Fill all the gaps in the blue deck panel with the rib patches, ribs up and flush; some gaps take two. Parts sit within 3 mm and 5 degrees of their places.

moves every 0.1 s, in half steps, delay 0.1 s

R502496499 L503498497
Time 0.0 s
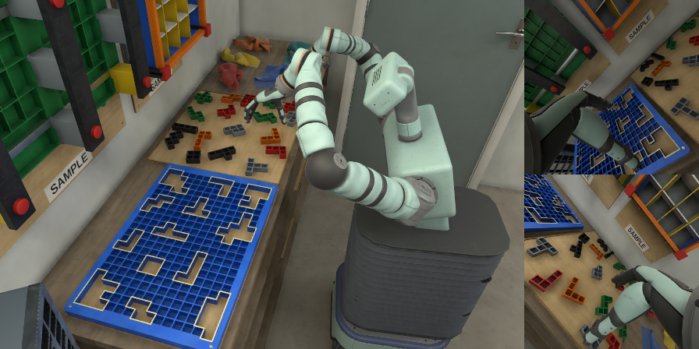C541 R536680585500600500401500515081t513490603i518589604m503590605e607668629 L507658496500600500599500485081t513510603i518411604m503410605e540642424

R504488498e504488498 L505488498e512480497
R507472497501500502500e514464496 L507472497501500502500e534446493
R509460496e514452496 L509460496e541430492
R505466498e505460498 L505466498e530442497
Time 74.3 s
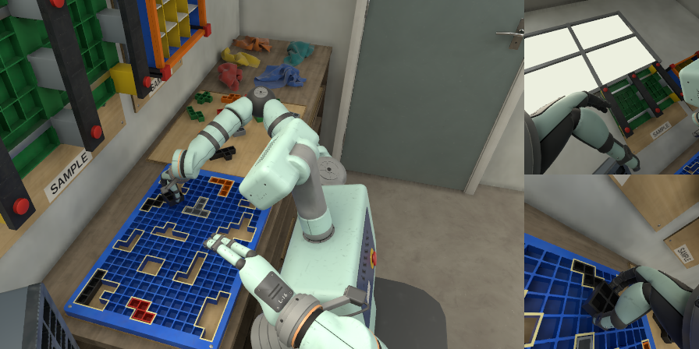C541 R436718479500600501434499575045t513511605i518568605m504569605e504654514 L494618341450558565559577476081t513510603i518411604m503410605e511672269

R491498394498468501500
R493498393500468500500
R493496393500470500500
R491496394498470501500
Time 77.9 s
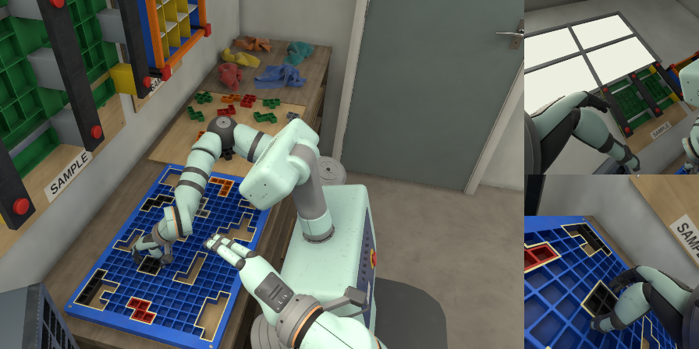C541 R430726424500600500403500525059t513504605i518575605m504575605e478661486 L494618341450558565559577476081t513510603i518411604m503410605e511672269

hold
hold
R503488501
R502478505
R510468526500504500500
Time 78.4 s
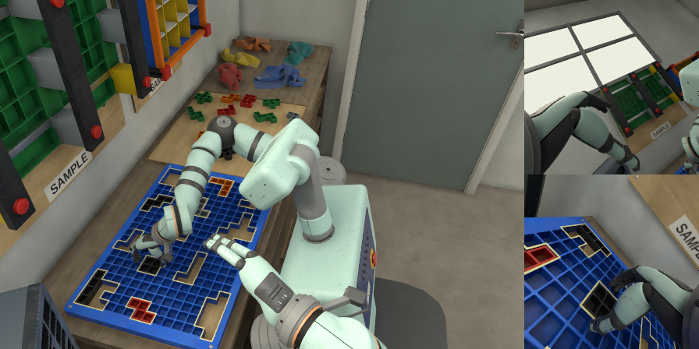C541 R430724424500600500403500525062t513502605i518577605m504577605e478661486 L494618341450558565559577476081t513510603i518411604m503410605e511672269

R517466552500508500500
R525472579500512500500
R530482599500516500500
R532490604502518499500
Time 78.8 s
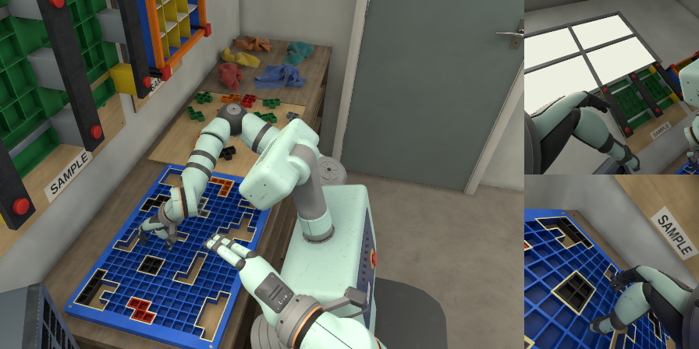C541 R434718437500600500405500532062t513502605i518577605m504577605e484656494 L494618341450558565559577476081t513510603i518411604m503410605e511672269

R533496606502516499500
R533498606500516500500
R531496607500518500500
R531496607502518499500
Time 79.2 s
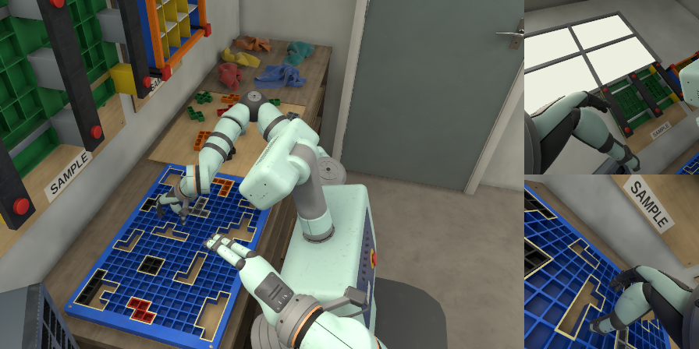C541 R441718460500600499410500544062t513502605i518577605m504577605e499655510 L494618341450558565559577476081t513510603i518411604m503410605e511672269

R532498604502516499500
R532498604501516497500
R530498605502518499500
R532498604500518500500e579498528
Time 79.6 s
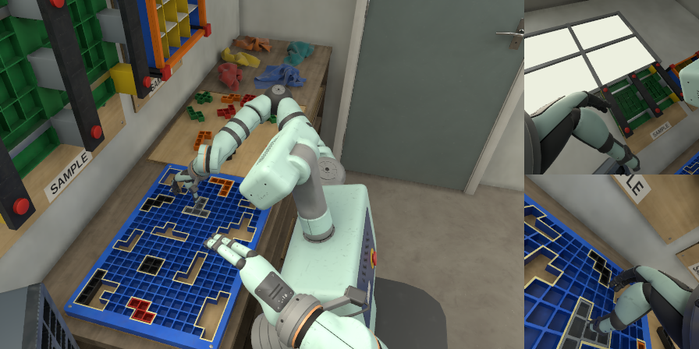C541 R448718483500600500416500555062t513502605i518577605m504577605e517657522 L494618341450558565559577476081t513510603i518411604m503410605e511672269

R532496604500516500500
R532496604502516499500
R530498605502516499500
R529498603500516500500
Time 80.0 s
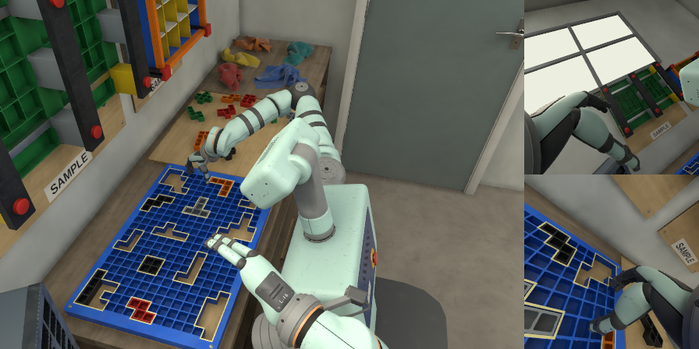C541 R455718507500600500424501565062t513502605i518577605m504577605e535657527 L494618341450558565559577476081t513510603i518411604m503410605e512672269

R532496604500518500500
R532496604503518501500
R531496602503516501500
R531496602502516499500
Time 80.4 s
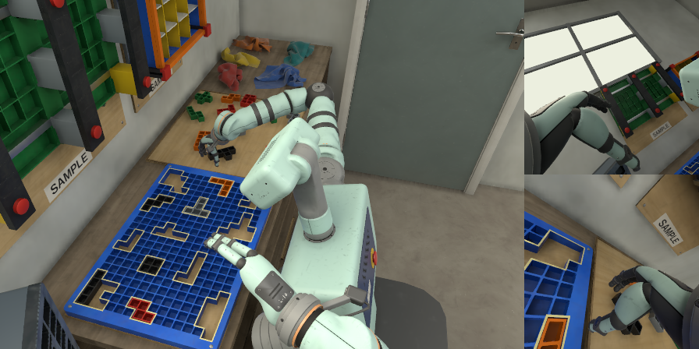C541 R461718530500600500433500574062t513502605i518577605m504577605e548658528 L494618341450558565559577476081t513510603i518411604m503410605e512672269

R531496602500518500500
R531498602500518500500
R529498603503516501500
R530496605503516501500
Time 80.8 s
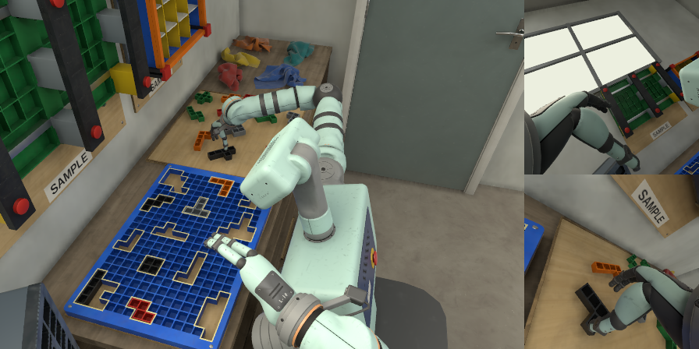C541 R469718556500600500444501583062t513502605i518577605m504577605e555658528 L494618341450558565559577476081t513510603i518411604m503410605e512672269

R531496602502516499500
R531496602502516499500
R530500599501516502500
R526512585501514502500
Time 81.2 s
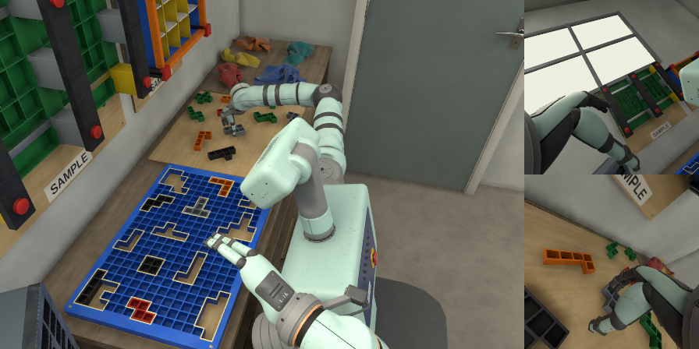C541 R475718576501600499454501589062t513502605i518577605m504577605e555659528 L494618341450558565559577476081t513510603i518411604m503410605e512672269

R520524568503512501500
R513522543502508499500
R505512522502504499500
hold
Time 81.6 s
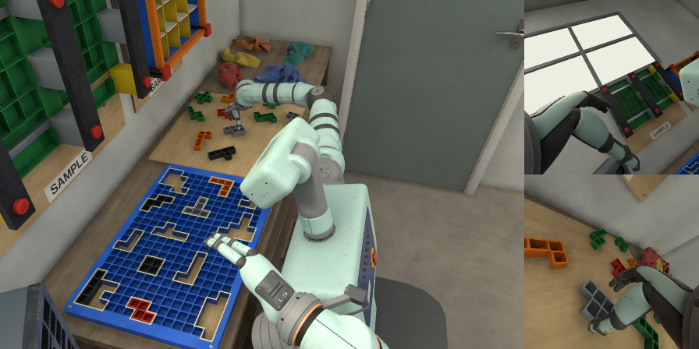C541 R479722590501600499460501592062t513502605i518577605m504577605e550661529 L494618341450558565559577476081t513510603i518411604m503410605e512672269

hold
R501496497
hold
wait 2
R500496496
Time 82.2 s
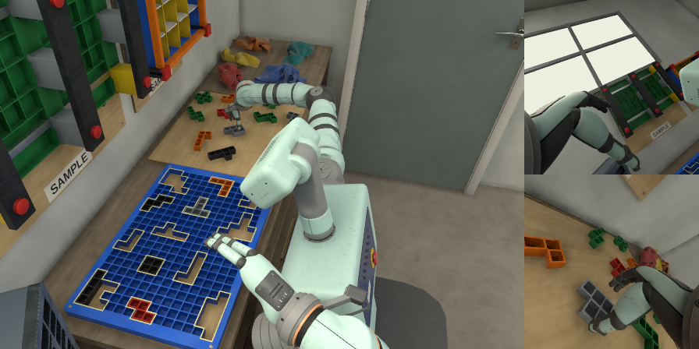C541 R479723590500600500461500592062t513502605i518577605m504577605e550662529 L494618341450558565559577476081t513510603i518411604m503410605e512672269

R499496494
hold
hold
R501508497
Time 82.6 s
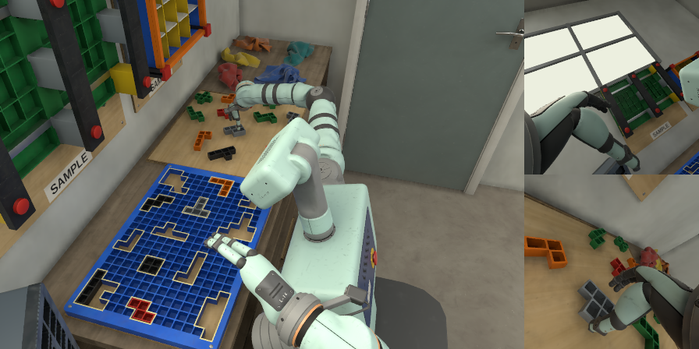C541 R479723590500600500461500592062t513502605i518577605m504577605e550662529 L494618341450558565559577476081t513510603i518411604m503410605e512672269

R501520497
R500522500
R500520500t499502500i500497500m500497500
R502514499501500502500t499504500i500495500m500495500
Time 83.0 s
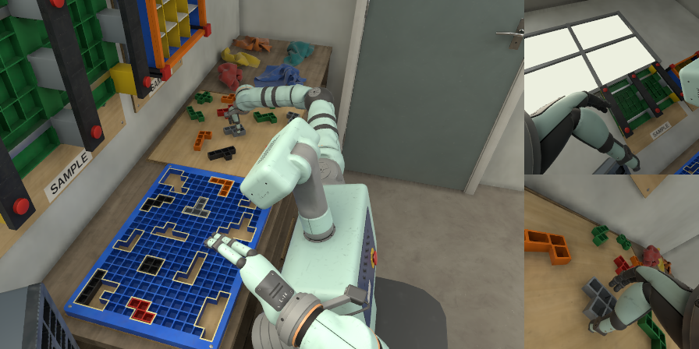C541 R479728590500600500461500592061t513502605i518576605m504576605e548663530 L494618341450558565559577476081t513510603i518411604m503410605e512672269

R504508498i500495500m500495500
Rt500504500i500495500m500495500
R501498497t500504500i500495500m500495500
Ri500495500m500495500
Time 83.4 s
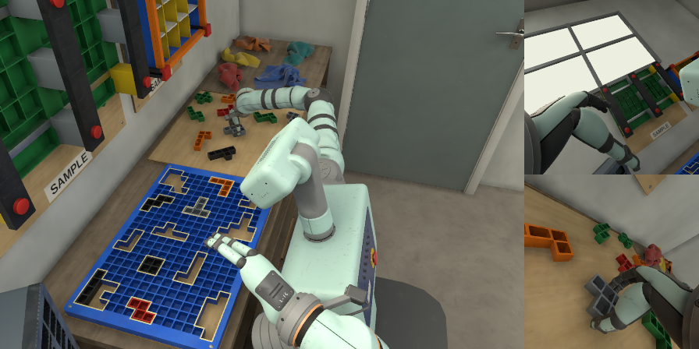C541 R479729590500600500461500592051t513506605i518570605m504570605e549663530 L494618341450558565559577476081t513510603i518411604m503410605e512672269

Rt500504500i500495500m500495500
Rt500502500i500499500m500499500
Rt501509499i500496499m500498499
R502496499t501515499i500492499m500496499
Rt501517498i500490499m500495499
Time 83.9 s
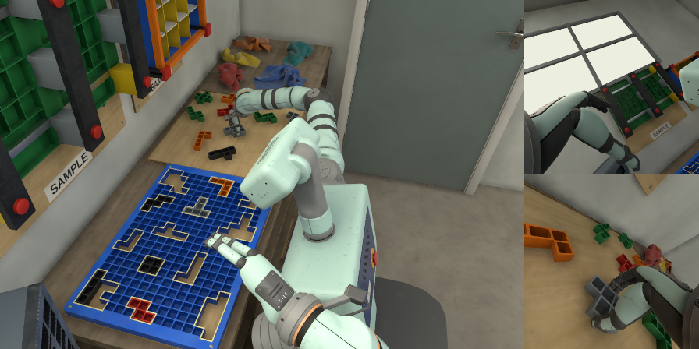C541 R479730590500600500461500592047t513508605i518567605m504568605e548663530 L494618341450558565559577476081t513510603i518411604m503410605e512672269

Rt501517498i499488499m500493499
hold
R502490499m500493499
R502482499t500517498
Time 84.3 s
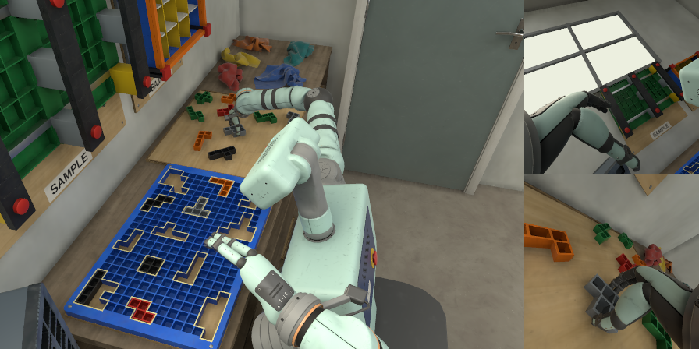C541 R479730590500600500461500592045t513509605i518567605m504567605e548663530 L494618341450558565559577476081t513510603i518411604m503410605e512672269

R501470497
R501458497
R494456487500496500500
R481460467500490500500
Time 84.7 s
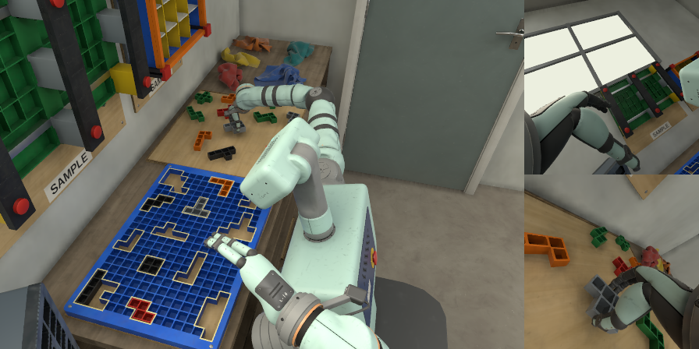C541 R479723589500600500460500592045t512509605i517567605m504567605e550661529 L494618341450558565559577476081t513510603i518411604m503410605e512672269

R465470443500482500500
R449480422500474500500
R441488410500470500500
R441494408498468501500
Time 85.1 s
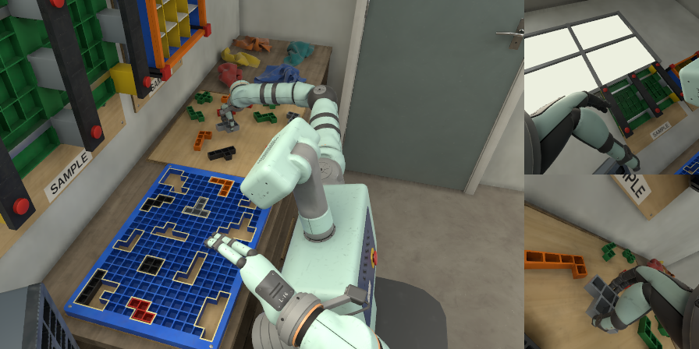C541 R471718578500600501449499586045t512509605i517567605m504567605e551660529 L494618341450558565559577476081t513510603i518411604m503410605e512672269

R441496408498468501500
R441496408498468501500
R441496408500468500500
R443496409500468500500e460500499
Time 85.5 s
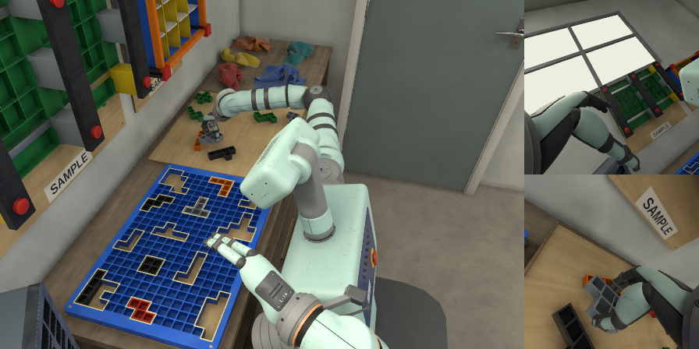C541 R457718558500600500430500571045t512509605i517567605m504567605e547661529 L494618341450558565559577476081t513510603i518411604m503410605e512672269

R443496409498468501500e454498497
R441496408498468501500
R441496408500468500500
R441496410500468500500
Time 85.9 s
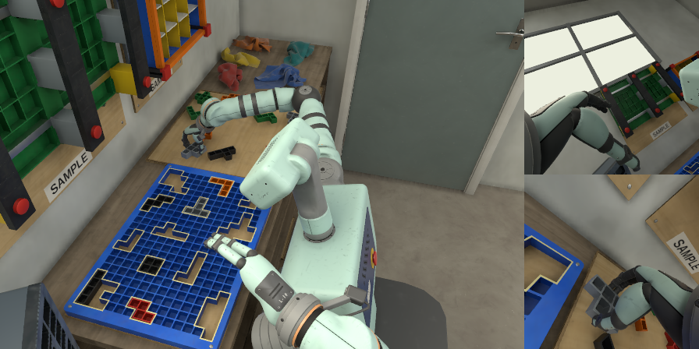C541 R443718538500600500414500552045t512509605i517567605m504567605e537661529 L494618341450558565559577476081t513510603i518411604m503410605e511672269

R447502418498472501500
R458508431498476501500
R470512450498482501500
R482508471500490500500
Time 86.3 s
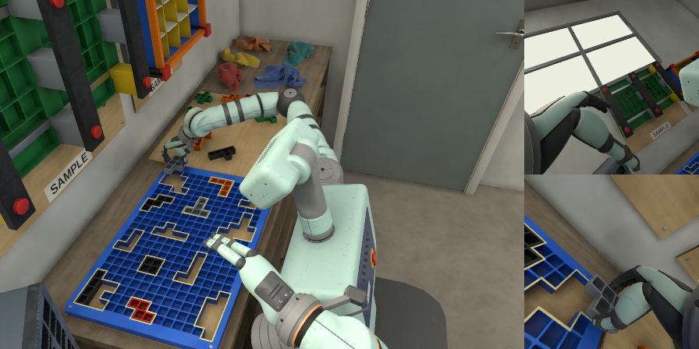C541 R431719520500600500405500532045t512509605i517567605m504567605e526663527 L494618341450558565559577476081t513510603i518411604m503410605e511672269

R494502487500496500500
R500498496
R502498499
hold
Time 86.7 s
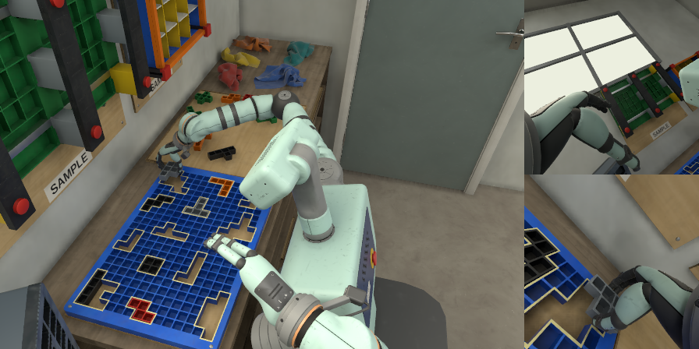C541 R429720516500600500404501527045t512509605i517567605m504567605e523664526 L494618341450558565559577476081t513510603i518411604m503410605e511672269

hold
hold
hold
R503496501
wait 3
R502504499
R503510497499500503500
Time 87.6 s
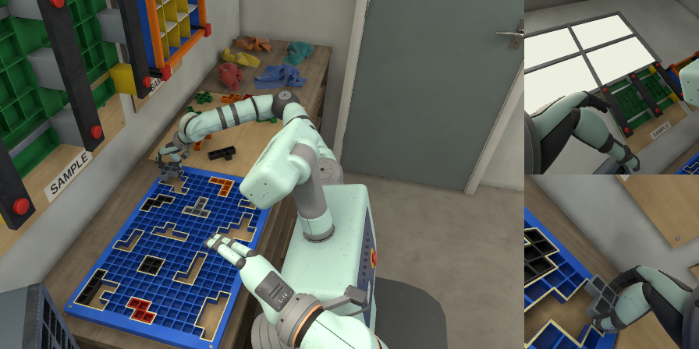C541 R429720517500600500404500527045t512509605i517567605m504567605e523664526 L494618341450558565559577476081t513510603i518411604m503410605e511672269

R503512497
R502510499
R502510499
R502510499t500513499i500491499m500495499
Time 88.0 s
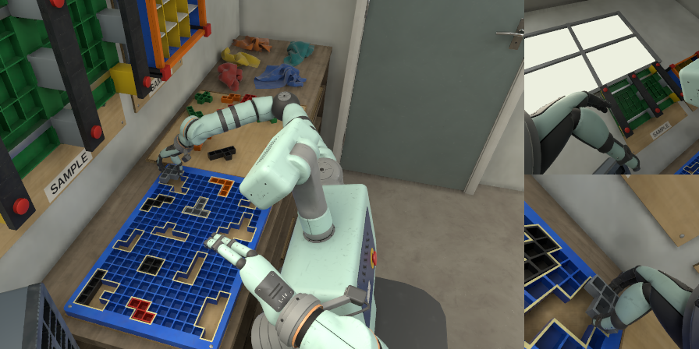C541 R429723516499600499404500527045t512509605i517567605m504567605e523665527 L494618341450558565559577476081t513510603i518411604m503410605e511672269

R502506499t500504500i500497500m500498500
R502502499t500499500i500501500m500501500
Rt500499500i500501500
Rt500499500i500502500m500502500
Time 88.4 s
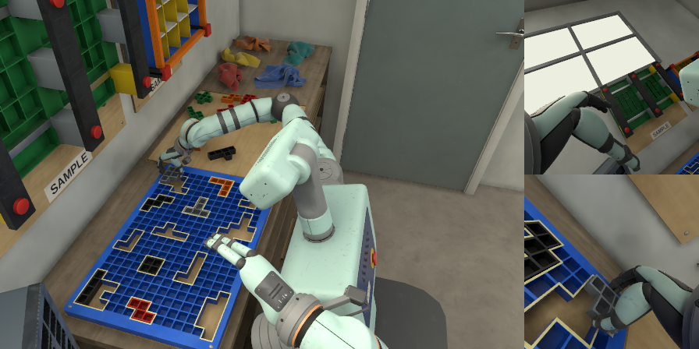C541 R429726516499600499404500527047t512507605i517567606m503567605e523666527 L494618341450558565559577476081t513510603i518411604m503410605e511672269

Rt500498500i500503500m500503500
Rt500495500i500507500m500507500
Rt500494500i500507500m500510500
Rt500497500m500509500
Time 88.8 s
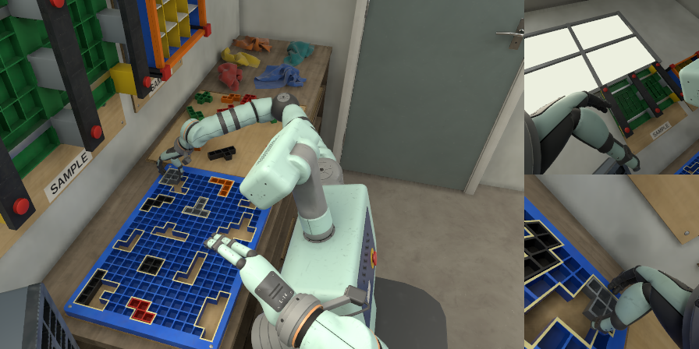C541 R429726516499600499404499527054t512505605i518571606m503571605e523666527 L494618341450558565559577476081t513510603i518411604m503410605e511672269

Rm500507500
hold
R503496501
R503486501m500500499
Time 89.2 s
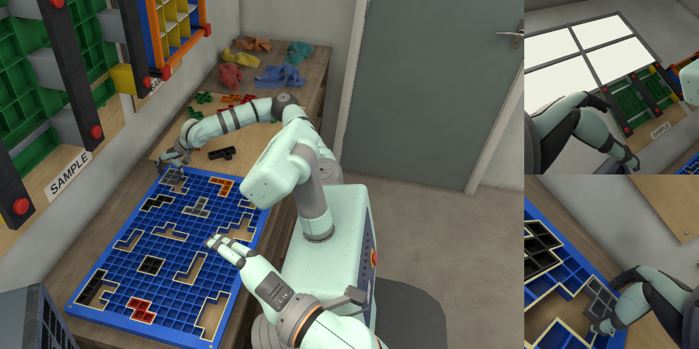C541 R429726516499600499404500527064t512502605i518576606m503580605e523666527 L494618341450558565559577476081t513510603i518411604m503410605e511672269

R503476503m500497500
R516468510500508500500m500496500
R530464522500516500500
R545472537500526500500
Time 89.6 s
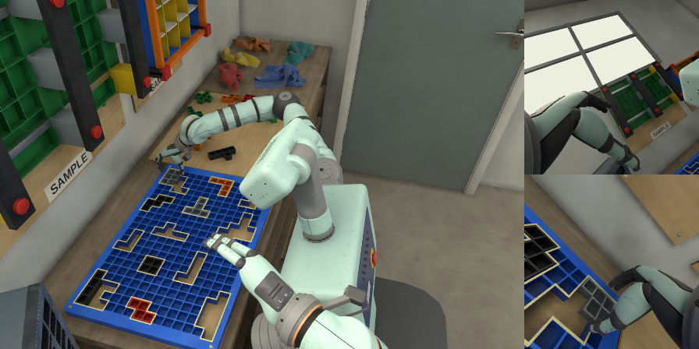C541 R430722517499600499405500530063t512502605i518576606m503579605e525665527 L494618341450558565559577476081t513510603i518411604m503410605e511672269

R557482547499532498500
R561490551499534498500
R561494551502534499500
R563496551502534499500
